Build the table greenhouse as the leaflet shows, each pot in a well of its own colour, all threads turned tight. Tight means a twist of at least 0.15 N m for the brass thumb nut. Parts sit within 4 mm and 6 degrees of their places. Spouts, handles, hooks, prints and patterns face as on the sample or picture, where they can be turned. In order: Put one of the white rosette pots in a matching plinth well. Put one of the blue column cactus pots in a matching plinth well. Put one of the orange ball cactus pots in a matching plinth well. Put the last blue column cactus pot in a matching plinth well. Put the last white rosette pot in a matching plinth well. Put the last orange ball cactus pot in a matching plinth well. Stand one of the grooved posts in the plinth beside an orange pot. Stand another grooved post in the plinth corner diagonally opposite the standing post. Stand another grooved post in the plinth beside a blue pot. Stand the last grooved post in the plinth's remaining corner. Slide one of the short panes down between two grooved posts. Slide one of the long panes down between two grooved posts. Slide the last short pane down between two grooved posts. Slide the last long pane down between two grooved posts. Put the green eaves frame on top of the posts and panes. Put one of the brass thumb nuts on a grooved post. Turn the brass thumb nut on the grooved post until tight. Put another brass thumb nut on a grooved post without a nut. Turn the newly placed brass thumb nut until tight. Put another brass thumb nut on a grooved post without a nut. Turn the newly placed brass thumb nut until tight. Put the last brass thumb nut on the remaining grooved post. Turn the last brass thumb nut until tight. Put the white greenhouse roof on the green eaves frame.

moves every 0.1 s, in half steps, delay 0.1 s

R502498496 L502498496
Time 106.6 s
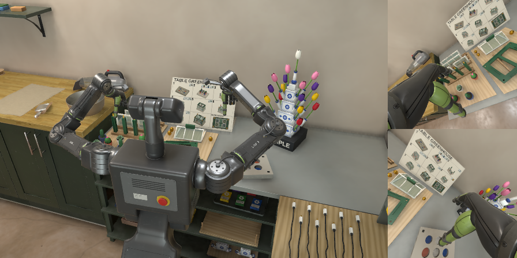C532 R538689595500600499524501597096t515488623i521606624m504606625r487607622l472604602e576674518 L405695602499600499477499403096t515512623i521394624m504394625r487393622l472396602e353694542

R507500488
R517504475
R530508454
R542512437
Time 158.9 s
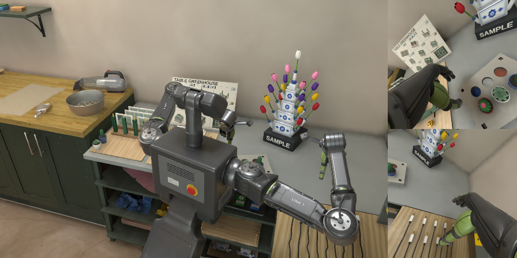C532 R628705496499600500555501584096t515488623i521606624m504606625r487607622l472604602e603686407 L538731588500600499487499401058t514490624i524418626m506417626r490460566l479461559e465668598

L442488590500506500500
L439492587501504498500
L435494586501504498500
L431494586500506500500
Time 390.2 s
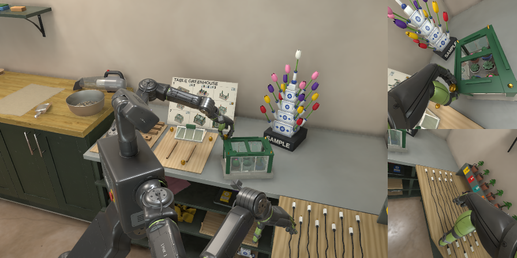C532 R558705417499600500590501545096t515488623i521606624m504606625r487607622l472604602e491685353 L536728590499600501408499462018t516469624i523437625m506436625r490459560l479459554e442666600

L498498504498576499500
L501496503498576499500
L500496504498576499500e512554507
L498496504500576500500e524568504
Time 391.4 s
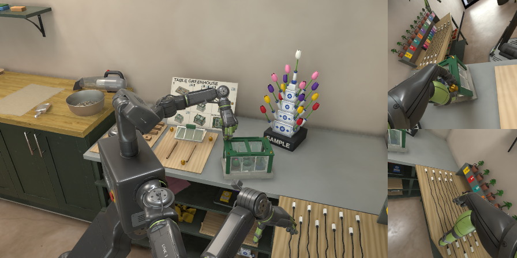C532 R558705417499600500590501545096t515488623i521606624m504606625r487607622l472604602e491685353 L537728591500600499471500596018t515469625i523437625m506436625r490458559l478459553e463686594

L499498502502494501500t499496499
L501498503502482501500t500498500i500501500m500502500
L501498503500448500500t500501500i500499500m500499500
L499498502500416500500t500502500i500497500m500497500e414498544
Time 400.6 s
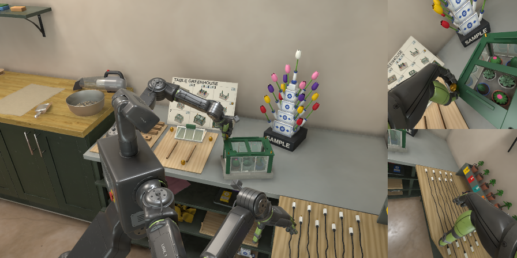C532 R558705417499600500590501545096t515488623i521606624m504606625r487607622l472604602e491685353 L537728590499600500442499419018t516469624i524436625m506436626r491460561l479460555e454662595

L496498500500598500500
L497498501498590499500e451524523
L498498504498578499500
L498498504498574499500i499502499r500499499
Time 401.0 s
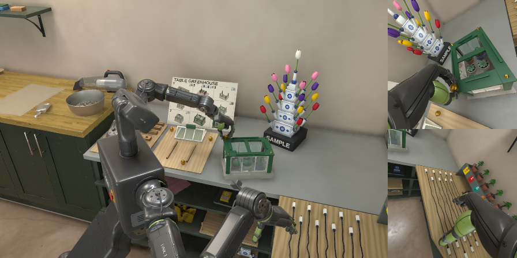C532 R558705417499600500590501545096t515488623i521606624m504606625r487607622l472604602e491685353 L536728590499600501402499483018t516469624i524436625m506436626r490459560l479459554e439668602

L499498502500572500500
L499498502500574500500e506550507
L497496501500576500500e524566504
L497496503500584500500e541570496
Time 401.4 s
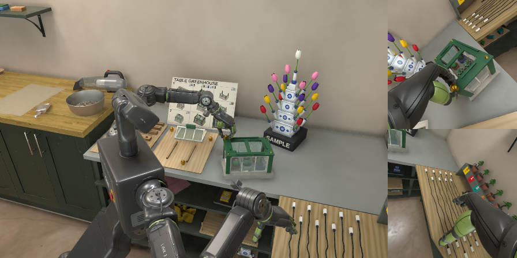C532 R558705417499600500590501544096t515488623i521606624m504606625r487607622l472604602e491685353 L537728590499600500407499536018t516469625i523436625m506436626r490458559l479459554e441679603

L497498503500594500500
L499498502501600498500t498496499
L500498500501606498500t498495499
L498498499498582499500
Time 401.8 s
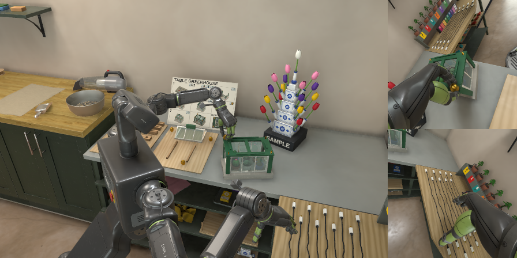C532 R558705417499600500590501544096t515488623i521606624m504606625r487607622l472604602e491685353 L537728591500600500454500589018t515469625i523436625m506437626r490458559l479459554e458686597

L498498499500540500500
Lt499495498i500501500
L496496500t499496499
Lr500500501l500500501
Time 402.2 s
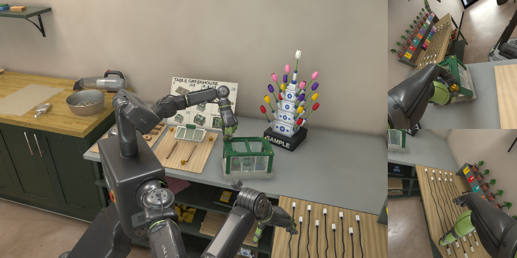C532 R558705417499600500590501545096t515488623i521606624m504606625r487607622l472604602e491685353 L537728591500600500471500596018t515469624i523436625m506437626r490458559l479459554e463686594

L497498501500500500500t499496499
L499498502500498500500t500498499i500501500m500502499
L497498501500492500500t500500499i499500500m500500501r500500499l500500499
L497498503500466500500t500502500i500498500m500498500
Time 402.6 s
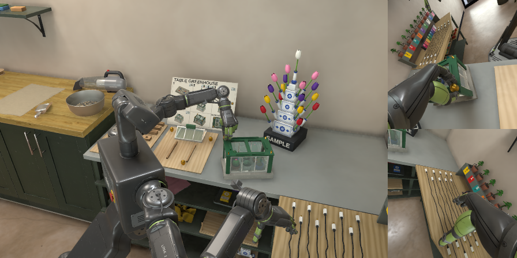C532 R558705417499600500590501544096t515488623i521606624m504606625r487607622l472604602e491685353 L537728591499600500470500595019t515470624i524436625m506436626r490459560l478459555e463686594

L497498503502426501500t500504500i500495500m500496500
L495498502500404500500t500504500m500495499e402496545
L496498500499402497500r500500501l501500501e413480535
L497498497501408498500i501500500r500501503l501501503
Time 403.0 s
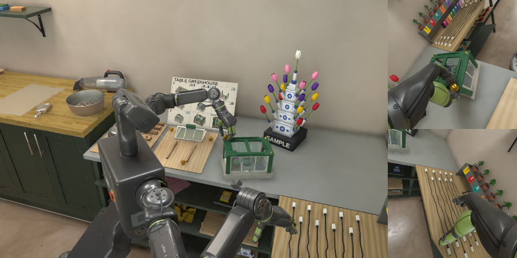C532 R558705417499600500590501545096t515488623i521606624m504606625r487607622l472604602e491684352 L536728591499600501419499559028t515474624i523432625m506431625r490459559l478459554e445685602

L499498497500412500500i500501500r500502503l501502503e451472512
L499498497498418499500i500501500r500502503l500502503
L499498497498418499500i500499500m500501500r500500502l500501502
L498498499498418499500i500499500r500500502l500500502e497466497
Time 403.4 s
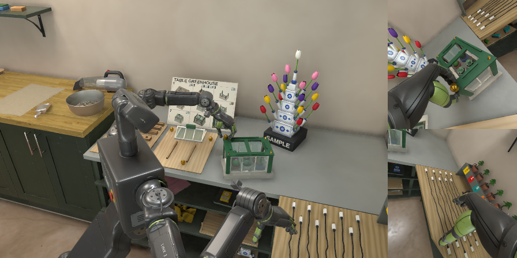C532 R558705417499600500590501544096t515488623i521606624m504606625r487607622l472604602e491685353 L536729590499600500400499500028t515475624i524432625m506431625r490461563l479462557e438679604

L500498500501418498500r500500502
L500498500500410500500r500500502l500500501
L500498500500400500500l500500501e554476480
L499498502500394500500r500499501
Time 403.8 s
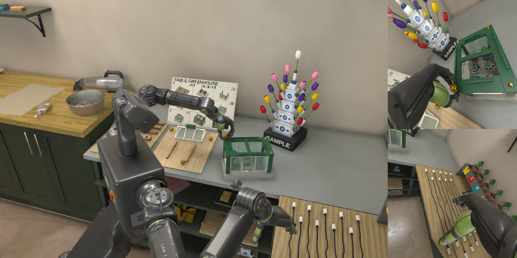C532 R558705417499600500590501544096t515488623i521606624m504606625r487607622l472604602e491685353 L536729590499600500421499439028t515475624i524431625m506432625r490460565l478461559e445673601

L500498500500390500500
L500498500500390500500e591490454
L498500499499392502500
L498500499499390502500e588498442
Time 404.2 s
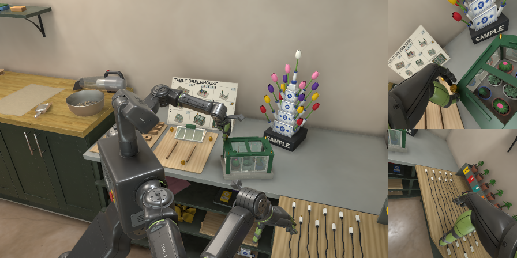C532 R558705417499600500590501545096t515488623i521606624m504606625r487607622l472604602e491685353 L537728591500600501479501402028t515475624i524431625m506432625r490460566l478461559e458671595

L496502498497388501500e584484431
L498500499497388501500e577474422
L497496501499392502500e573488420
L498494499500420500500
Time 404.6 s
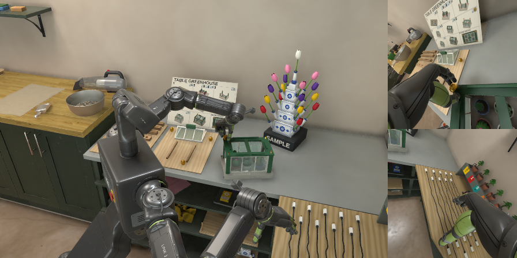C532 R558705417499600500590501544096t515488623i521606624m504606625r487607622l472604602e491685353 L537729591499600500558500419028t515475624i524431625m506432625r490460566l478461559e475668581

L498498499500464500500
hold
hold
Lt500499500i500501500m500501500
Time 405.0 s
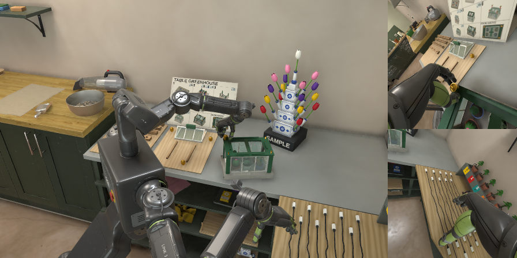C532 R558705417499600500590501545096t515488623i521606624m504606625r487607622l472604602e491685353 L537728591499600500577501437028t515475624i524431625m506432625r490460566l478461559e482669574

L497500501500506500500t500496500i500505500m500505500
L499500502501518498500m500505500
L498498504501554498500t500496500i500505500m500504500e469470526
L497498503500590500500t500499500i500501500m500501500
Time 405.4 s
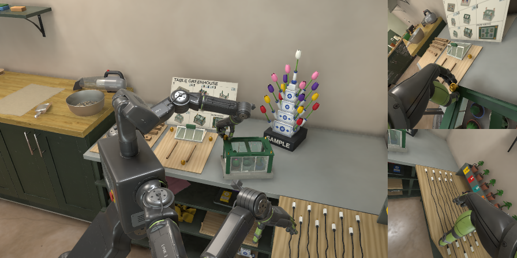C532 R558705417499600500590501544096t515488623i521606624m504606625r487607622l472604602e491685353 L537729591500600500570501429021t515471624i524436625m506436626r490460566l478461559e481669575

L496496500500606500500t500496499i500501500m500502499r500500498l501499499
L494498499500608500500r500500497l501499497e425470553
L496498500501608498500t500494499i499503499m500503499
L496498498500608500500t500495499r500500497l500500498
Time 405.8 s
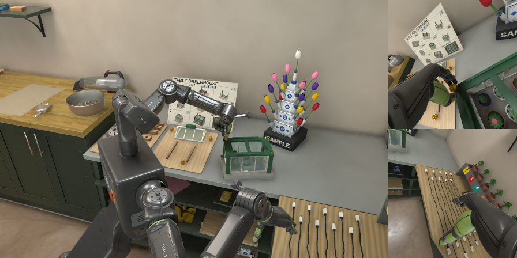C532 R558705417499600500590501544096t515488623i521606624m504606625r487607622l472604602e491685353 L537729591499600500489500401019t516470624i524437625m506437625r490460563l479460557e463660588

L496498498500608500500m500504499r500500497l500500498e413504552
L496498500500608500500t499496499l500500498
L497498501500604500500r500499498l500499498e423520539
L497498501498598499500
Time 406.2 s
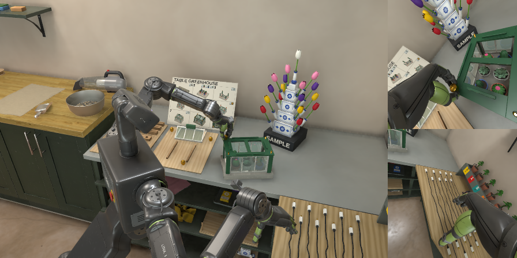C532 R558705417499600500590501545096t515488623i521606624m504606625r487607622l472604602e491685353 L536729590499600501427499432018t516470624i523437625m506437625r490460561l479460555e449662596

L497496503498588499500
L498496504499578497500e470524515
L498496504498572499500
L499496502500572500500
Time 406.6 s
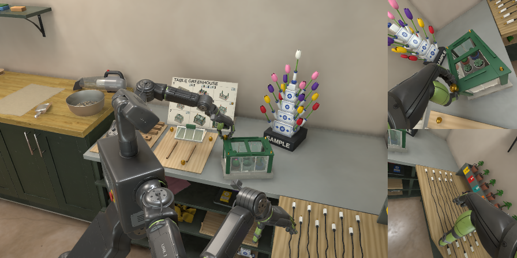C532 R558705417499600500590501544096t515488623i521606624m504606625r487607622l472604602e491685353 L536729590499600500400499496018t516470624i523437625m506437626r490459560l479459554e438669602

L499498502500572500500e507556509
L498496504500574500500e519568506
L498496504500582500500e538570497
L497498501500592500500t498496499i500501500m500503499r499499499
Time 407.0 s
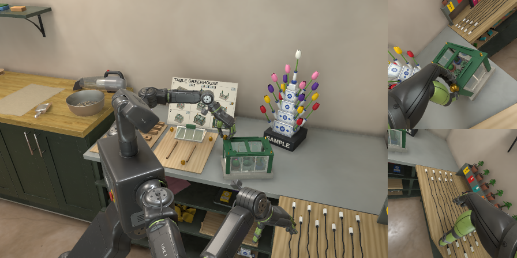C532 R558705417499600500590501544096t515488623i521606624m504606625r487607622l472604602e491685353 L536729591499600501413499550018t516470624i523437625m506437626r490459560l479459554e443682603

L497498501498600499500t498495499
L499498502501606498500
L498498499501584498500
L496498498500542500500
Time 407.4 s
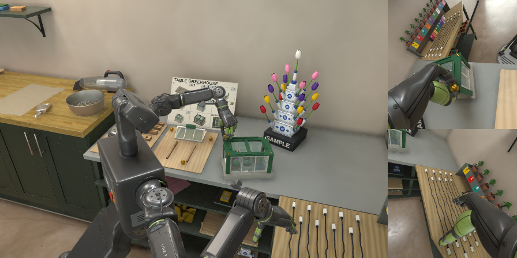C532 R558705417499600500590501544096t515488623i521606624m504606625r487607622l472604602e491685353 L537729591500600500466500594018t515470624i523437625m506437626r490458559l478459554e461686595

hold
Lt499496499
Lt499497499m500503499
Lr500500501
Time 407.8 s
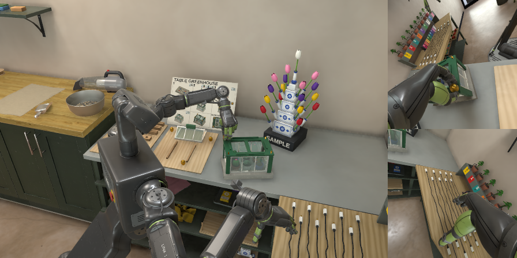C532 R558705417499600500590501545096t515488623i521606624m504606625r487607622l472604602e491685353 L536729591499600500471500596018t515470624i523437625m506437626r490458559l478459554e463686594

Lt499498499i500501500m500502499
L499498502500494500500t500499500i500501500m500501500r500501500
L498498504500482500500t500501500i500499500m500499500r500500499
L497498503502448501500t500503500i500496500m500497500
L497498503502412501500t500504500i500495500m500495500e405494544
